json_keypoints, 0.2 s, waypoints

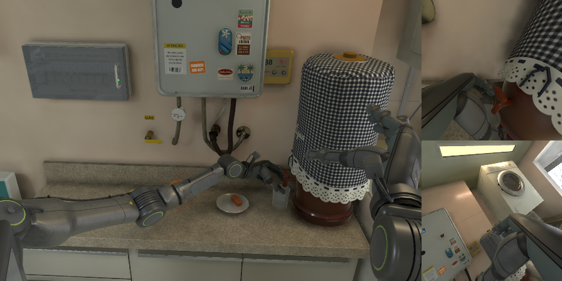R 711 -58 605, -2 99 -15, 91 8 40, 114, tips 18 -13 147, 25 124 148, 5 125 149, -15 125 145, -33 123 122. L 987 489 105, 66 -48 -57, -59 -81 0, 79, tips 18 -7 148, 29 -104 149, 7 -104 149, -12 -48 79, -26 -47 71. Camera 305 -470 854, 33 83 -44, 93 -36 1
{"right": {"points": [713.3, -177.0, 623.1, 649.4, -63.7, 578.5, 772.0, -53.0, 631.9], "thumb": [17.8, -12.6, 147.0], "index": [25.1, 124.1, 148.4], "middle": [4.7, 124.6, 149.1], "ring": [-14.9, 125.1, 144.7], "little": [-33.4, 123.0, 122.4]}, "left": {"points": [907.6, 546.8, 173.8, 958.3, 449.0, 105.3, 1016.3, 528.8, 105.2], "thumb": [18.2, -7.1, 148.2], "index": [28.6, -103.5, 149.4], "middle": [7.4, -103.6, 149.1], "ring": [-11.7, -47.9, 78.6], "little": [-25.6, -46.6, 70.9]}}

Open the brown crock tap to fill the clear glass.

{"right": {"points": [713.7, -177.2, 622.8, 649.8, -63.9, 578.3, 772.4, -53.2, 631.7]}, "left": {"points": [920.7, 556.3, 183.3, 975.8, 456.1, 128.2, 1029.0, 519.5, 128.3], "thumb": [18.2, -16.1, 148.2], "index": [28.6, -94.5, 149.4], "middle": [7.4, -93.6, 149.1], "ring": [-11.7, -48.0, 78.8], "little": [-25.1, -46.8, 70.7]}}
